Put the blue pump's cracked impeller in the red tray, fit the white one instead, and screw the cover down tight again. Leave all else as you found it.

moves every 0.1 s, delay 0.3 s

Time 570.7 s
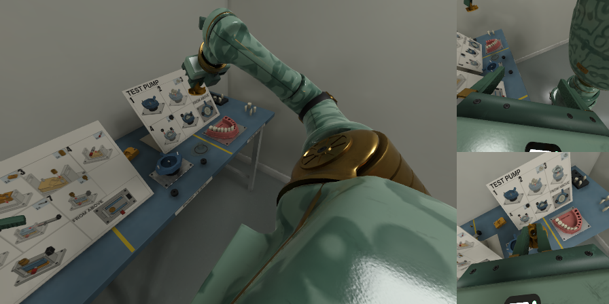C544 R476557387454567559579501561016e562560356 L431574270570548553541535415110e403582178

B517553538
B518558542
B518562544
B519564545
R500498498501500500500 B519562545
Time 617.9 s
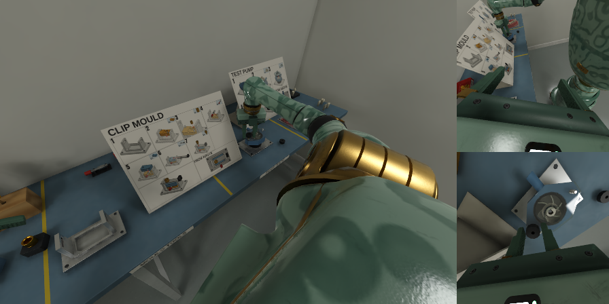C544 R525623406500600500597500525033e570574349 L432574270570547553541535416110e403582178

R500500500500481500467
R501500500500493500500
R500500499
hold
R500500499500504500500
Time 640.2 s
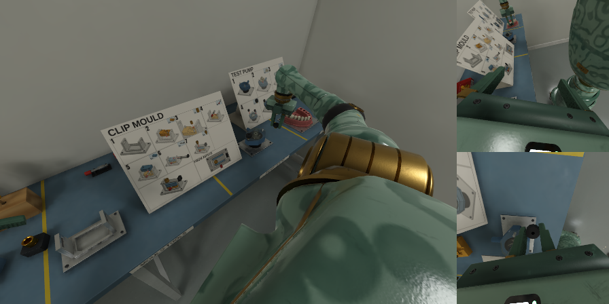C544 R556618419500600500590500456025e576565349 L431574270570547553541535416110e403582178

R484505503501459500500
R489504501501472500500
R495502500500485500500
hold
hold
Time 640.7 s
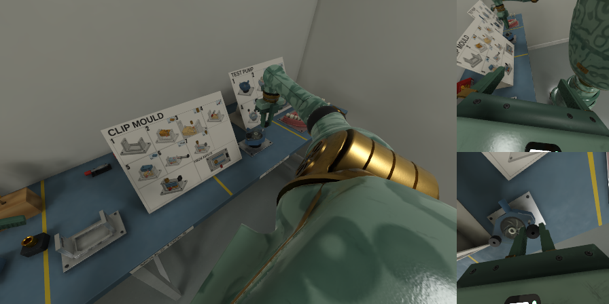C544 R545619420500600500588500547025e568568352 L431574270570547553541535416110e404582178

R500502501500499500500
R499505501500498500500
R499506501
R500506500
R500506500
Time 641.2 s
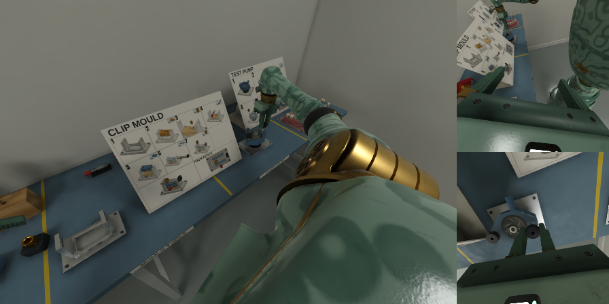C544 R543620421500600500580500559025e566569352 L431574270570547553541535416110e403582178

R500505500500503500500
R500503500500524500500
R501502500500547500500e500502498
R501502499500557501500
R501502499500559501500
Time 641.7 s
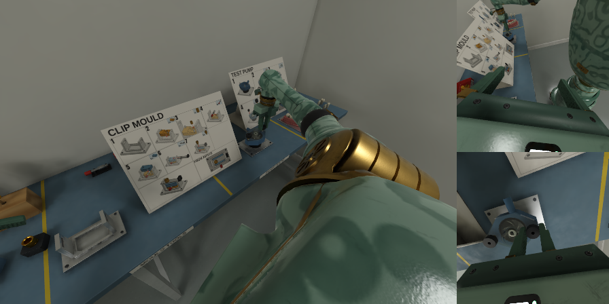C544 R543623421500600500581500559025e565571352 L431574270570547553541535416110e403582178

R500502499500560501500
R500502499500560501500
R500502499500559501500
R500502499500559501500
R500502499500560501500
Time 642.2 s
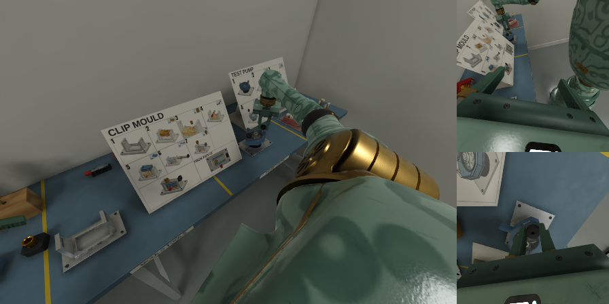C544 R543623421500600500593500463025e566570352 L431574270570547553541535416110e404582178

R500502499500560501500
R500502499500560501500
R500502499500559501500
R500502499500560501500e502501498
R499502499501560501500
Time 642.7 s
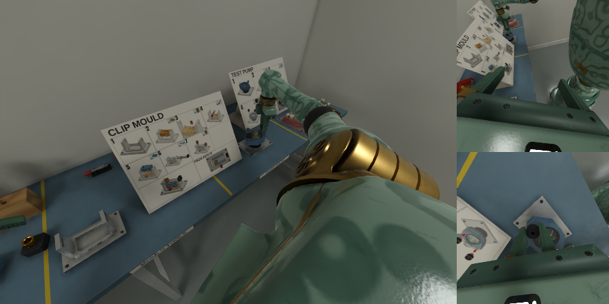C544 R543623421501600500508500400025e566568353 L431574270570547553541535416110e403582178

R499502499500559501500
R499502499500559501500
R499502499500559501500
R499502499500560501500
R499502499500560501500
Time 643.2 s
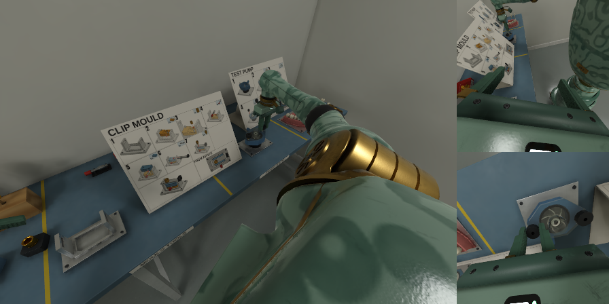C544 R543623421500600500414500448025e567567353 L431574270570547553541535416110e403582178

R499502499500559501500
R499502499500559501500
R499502500500560501500
R499502500501560501500
R499502500501555501500
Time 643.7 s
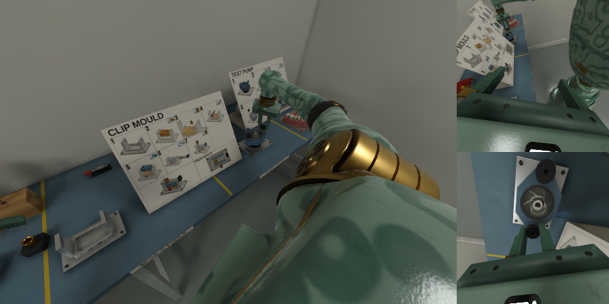C544 R543623421501600500416501554025e568565353 L431574270570547553541535416110e403582178

R500502500500535501500
hold
hold
hold
R499502499500501501510
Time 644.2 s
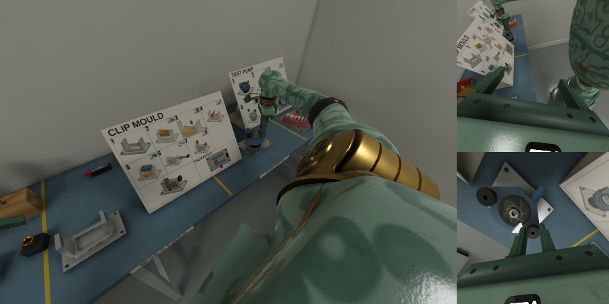C544 R543623421501600500496500600025e568563354 L431574270570547553541535416110e403582178

R499502499500501501508
hold
hold
R501499500501487500500
R501499500501463500500
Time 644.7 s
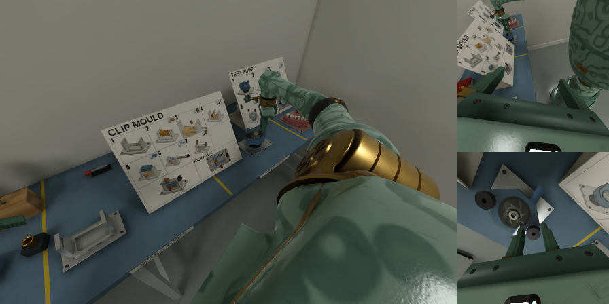C544 R543624421500600500498500600033e568563353 L431574270570547553541535416110e403582178

R500499500500447500500e498506499
R500500500500443499500
R500500500500442499500
R500499499500442500500
R501499499500442500500
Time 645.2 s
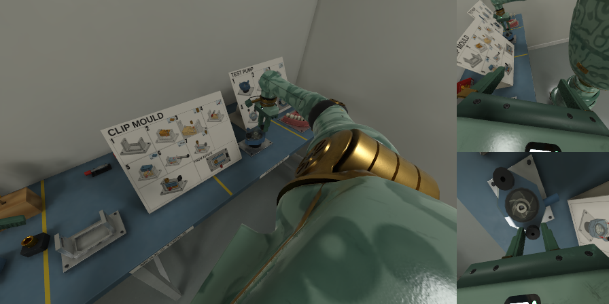C544 R543624421500600500443500582033e568564353 L431574270570547553541535416110e403582178

R501499499500442499500
R500500500500442499500
R500499500500442500500
R501499500500442500500
R501500499501442500500
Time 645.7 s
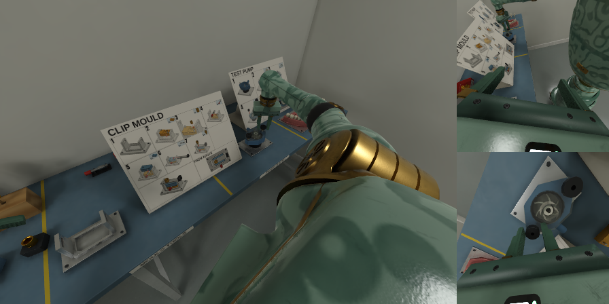C544 R543623421500600500401500487033e568566353 L431573270570547553541535416110e403582178

R500500500501442500500
R500499500500442499500
R500499500500443499500
R500500499501442500500
R500500499501442500500
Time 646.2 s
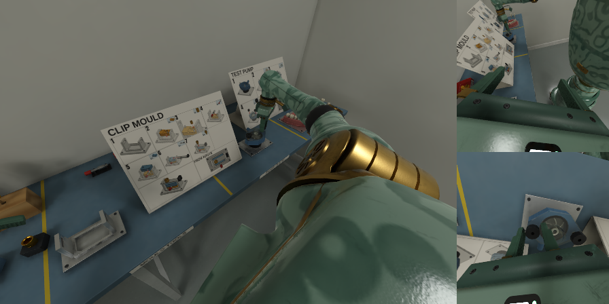C544 R543623421500600500466500406033e567568353 L431574270570547553541535416110e403582178

R501499500500442499500e495506499
R500499500500442499500
R500499500500442500500
R501500499500442500500
R501500500501442500500
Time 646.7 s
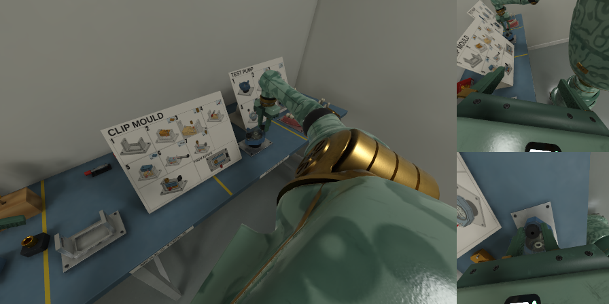C544 R543623421500600500569500427033e566570352 L431574270570547553541535416110e403582178

R500500500501442500500
R500499500501442499500
R500499500500454499500
R500499500500473500500
R500499500500488500467
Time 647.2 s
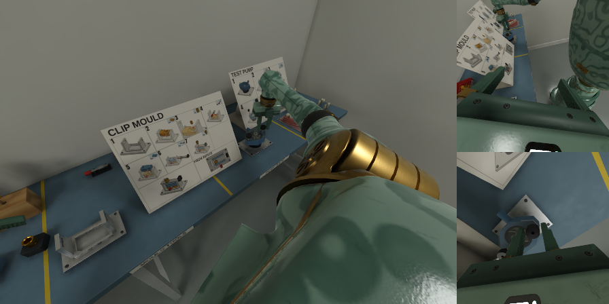C544 R543624421500600500596500528033e565571352 L431574270570547553541535416110e403582178

R501500499500496500500
hold
hold
R500499500
hold
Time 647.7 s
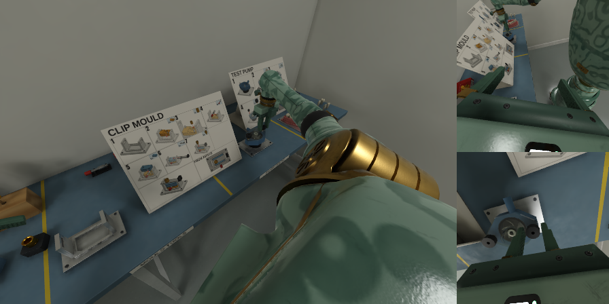C544 R543624421500600500579500561033e565571352 L431574270570547553541535416110e403582178

hold
hold
R500499500500513500500
R500499500500537500500
R500499500500553500500
R500499500500558501500
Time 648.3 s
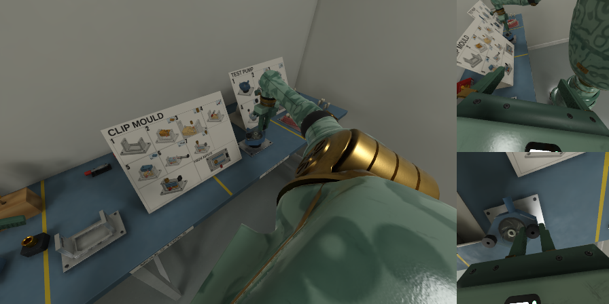C544 R543623421500600500579500561025e565571352 L431574270570547553541535416110e403582178

R500499500500559501500
R500499500500559501500
R500499500500559501500
R500499500500559501500e500500500
R500499500500559501500
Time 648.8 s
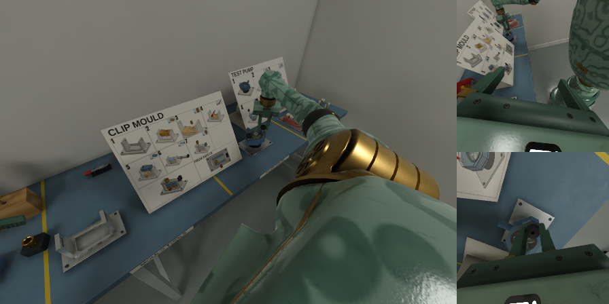C544 R543623421500600500596500474025e566570352 L431574270570547553541535416110e403582178

R500499500500559501500
R500499500501558501500
R500499499501558501500
R500499499500559501500
R500499499500559501500
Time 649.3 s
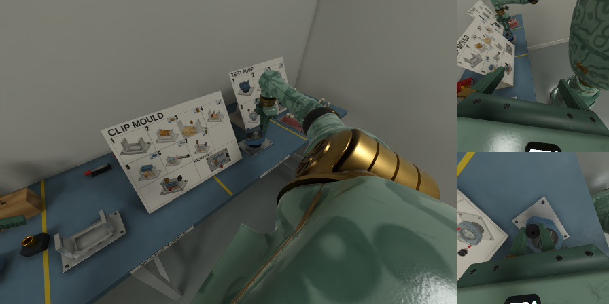C544 R543623421501600500518499402025e566569352 L431574270570547553541535416110e403582178

R500499499500559501500
R500499499500559501500
R500499499500558500500
R500499499500559500500e500500500
R500499499500559501500
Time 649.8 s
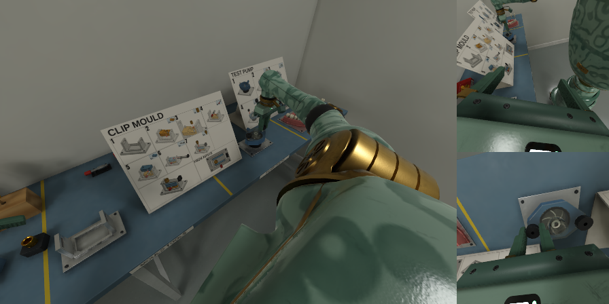C544 R543623421500600500420500440025e567567353 L431574270570547553541535416110e403582178

R500499499500559501500
R500499499500559501500
R500499499500558501500
R499500499500558501500
R499500499500559501500
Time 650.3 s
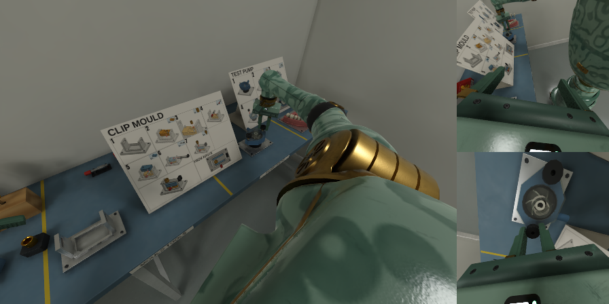C544 R543623421500600500411500545025e568565353 L432574270570547553541535416110e403582178

R499500499500546501500
R499500499500522501500
hold
hold
R499499499501500501510
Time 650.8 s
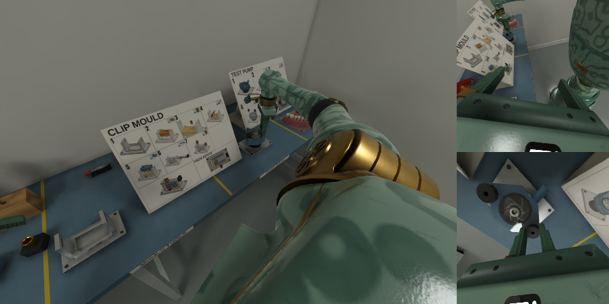C544 R543623421501600500493500600025e568563353 L431574270570547553541535416110e403582178

R499499499501500501508
hold
R500500500500499500500
R501500500500495500500
R500500500500475500500
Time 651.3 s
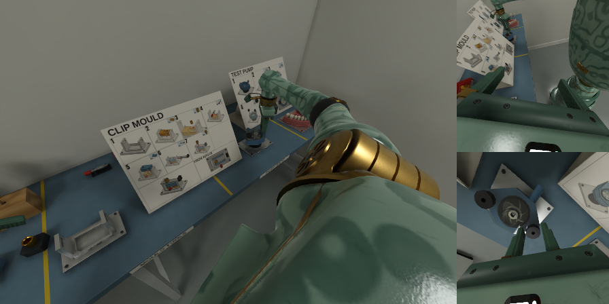C544 R543623421500600500498500600033e569563353 L431574270570547553541535416110e403582178

R500499500500454500500
R500500499500445500500
R501499500500442499500
R501500500500442499500
R500500500500442500500
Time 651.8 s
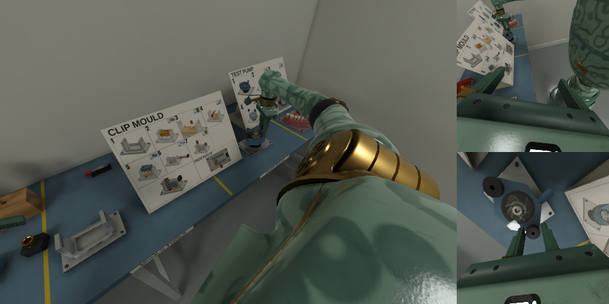C544 R543623421500600500463500593033e569564353 L431574270570547553541535416110e403582178

R500500499500442500500e498506498
R500499499500442500500
R500499500501442499500
R500500500501442499500
R501500500500443500500
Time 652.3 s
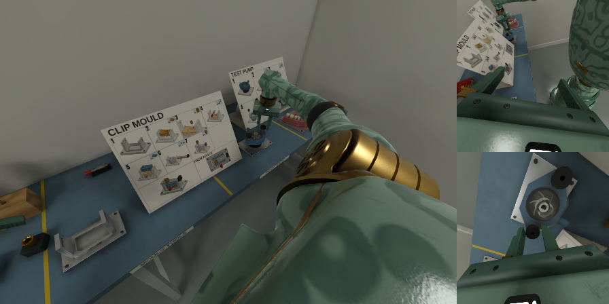C544 R543624421500600500400500509033e568566353 L431574270570547553541535416110e403582178

R500499500500443500500
R500499500500442499500
R501500499500441499500
R500500499500442500500
R500500499501442500500
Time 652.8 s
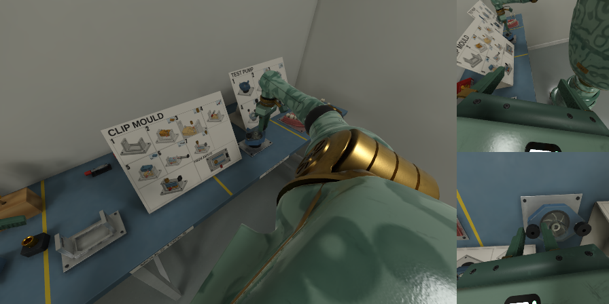C544 R543624421499600500446500416033e567568353 L431574270570547553541535416110e403582178

R500499500501442500500
R500499500500442499500
R500499500500442499500
R501500500501443500500
R501500500501443500500
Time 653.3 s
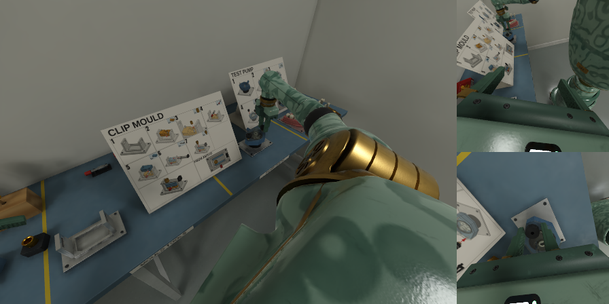C544 R543624421500600500551500414033e566569352 L431574270570547553541535416110e403582178

R500499500500442499500e496505499
R499499500500442500500
R500500499500445500500
R501500499500462500500
R501499500500482500467
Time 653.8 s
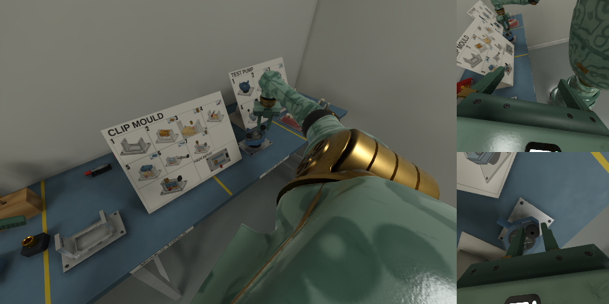C544 R543624421500600500600500506033e565571352 L431574270570547553541535416110e403582178

R500499500500493500500
hold
hold
R500500500500505500500
R500500500500525500500
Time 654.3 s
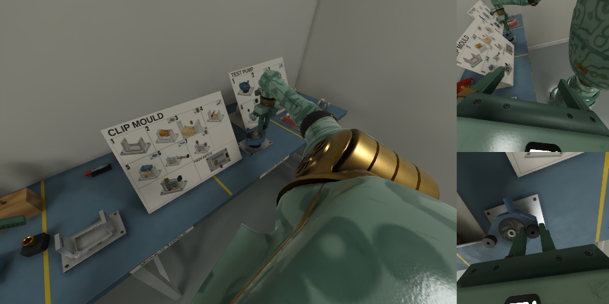C544 R543624421500600500579500561026e565571352 L431574270570547553541535416110e403582178

R500500500500547500500
R500500500500557500500
R500500500500558500500
R500500500500559500500
R500500500500559501500
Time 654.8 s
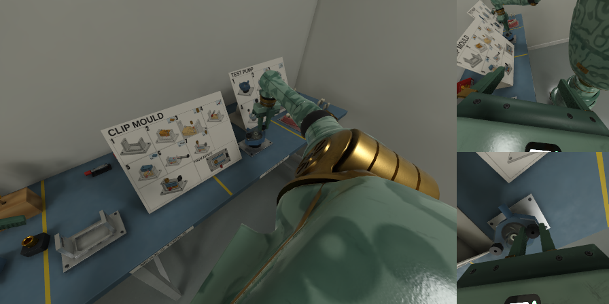C544 R543624421500600500596500528026e565571352 L431574270570547553541535416110e403582178

R500500500500559501500
R500500500500559501500
R500500500500559501500e500501500
R500500500500559501500
R500500499500559501500
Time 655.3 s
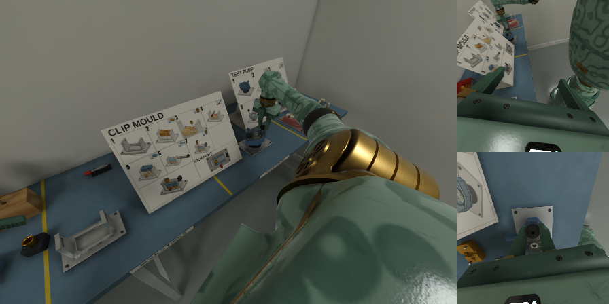C544 R543624421500600500568500427026e566569352 L431574270570547553541535416110e403582178

R500500499501559501500
R500500499501558501500
R500500499500558501500
R500500499500559501500
R500500499500559501500
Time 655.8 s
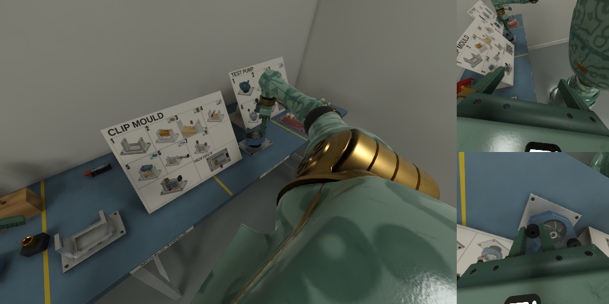C544 R543623421500600500464500407026e567568352 L431574270570547553541535416110e403582178

R500500499500559501500
R500500499500558501500
R500500499500558501500
R500500499500559501500e500500500
R500500499500559501500
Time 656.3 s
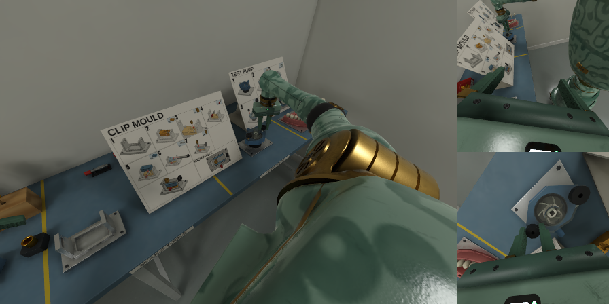C544 R543623421501600500400501491025e568566353 L432574270570547553541535416110e403582178

R499500499500559501500
R499500499500559501500
R499500499501555501500
R500500499501534501500
hold
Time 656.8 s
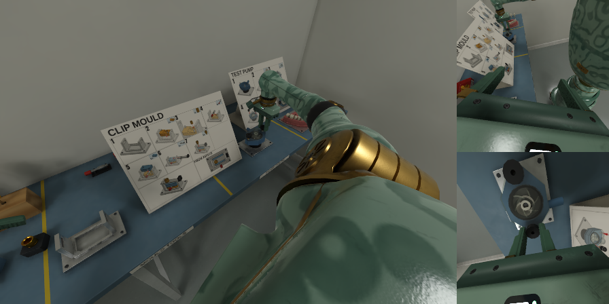C544 R543624421501600500448501585025e568565353 L431574270570547553541535416110e403582178

hold
hold
R499500499501500501510
R499500499501500501508
hold
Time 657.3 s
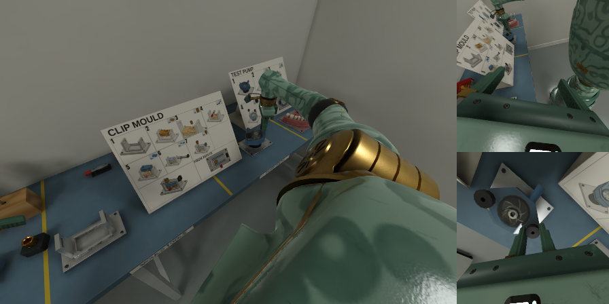C544 R543624421501600500498500600025e568564353 L431574270570547553541535416110e403582178

hold
R500500500500487500500
R501499500500463500500
R501499500500447500500
R500500500500443499500
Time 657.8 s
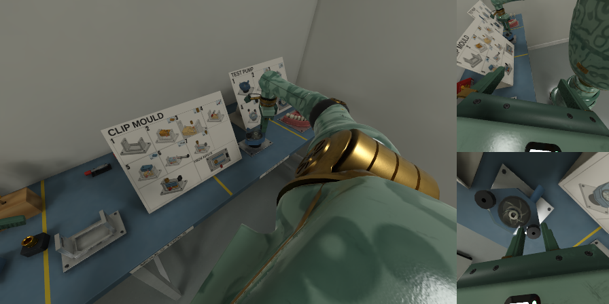C544 R543624421500600500495500600033e569564353 L431574270570547553541535416110e403582178

R500500500500442499500
R500500499500442500500
R500499499500442500500
R500499500501442500500
R500500500501443499500
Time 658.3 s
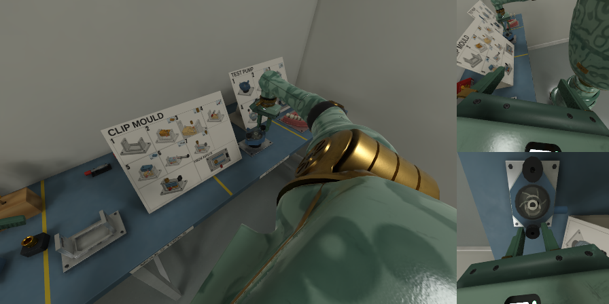C544 R543624421500600500414500551033e568565353 L431574270570547553541535416110e403582178

R500500500500442499500
R500499500500442500500
R501499499500442500500e498506499
R501500499500442499500
R500500500501442499500
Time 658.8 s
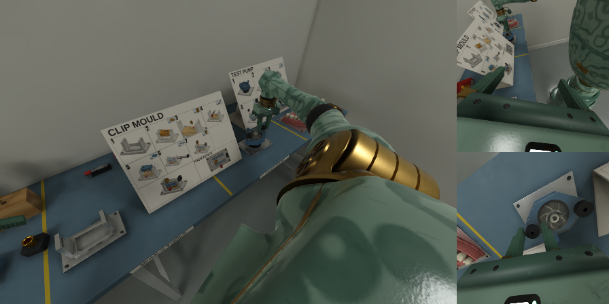C544 R543624421500600500416500446033e567567353 L431574270570547553541535416110e403582178

R500499500501442500500
R500499500500442500500
R500500500500442499500
R500500500501442499500
R501499499501442500500
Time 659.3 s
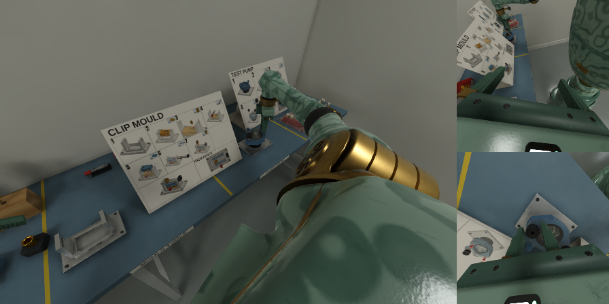C544 R543624421500600500510500400033e567569352 L431574270570547553541535416110e403582178

R501499499500442500500
R500500500500442499500
R499500500500442499500
R500500500500442500500
R501499500501443500500
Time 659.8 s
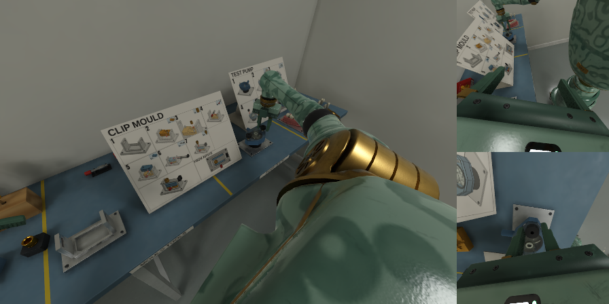C544 R543624421500600500593500463033e566570352 L431574270570547553541535416110e403582178

R501499500501453500500
R500500499500473500500
R500499500500489500467
R500499500
R500499500500499500500
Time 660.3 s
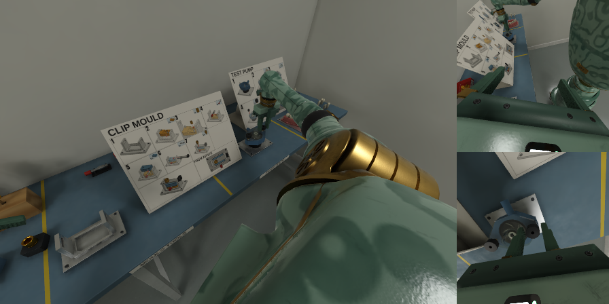C544 R543624421500600500583500556033e565571352 L431574270570547553541535416110e403582178

hold
R500499500500514500500
R500499500500537500500
R500499500500553500500
R500499500500559501500e500501500
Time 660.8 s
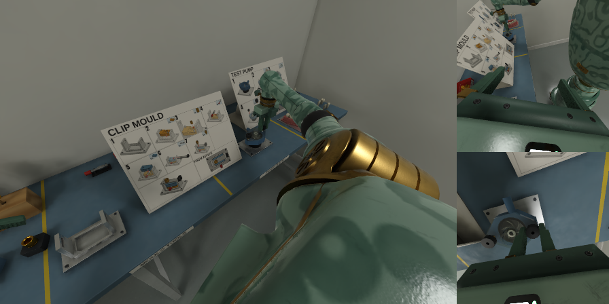C544 R543624421500600500581500559025e565571352 L431574270570547553541535416110e403582178

R500499500500560501500
R500499500500559501500
R500499500500558501500
R500499500500559501500
R500499500500559501500
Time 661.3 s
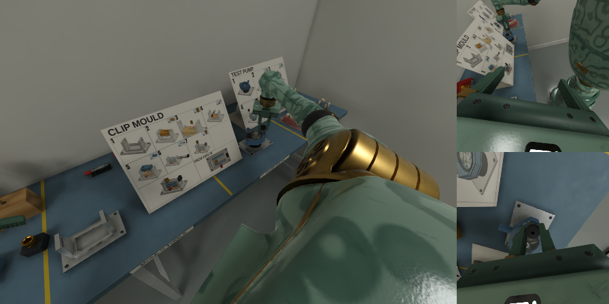C544 R543624421501600500593499463025e566571352 L432574270570547553541535416110e403582178

R500499500501558501500
R500499500501559501500
R500499499501559501500
R500499499501559501500
R500499499500558501500
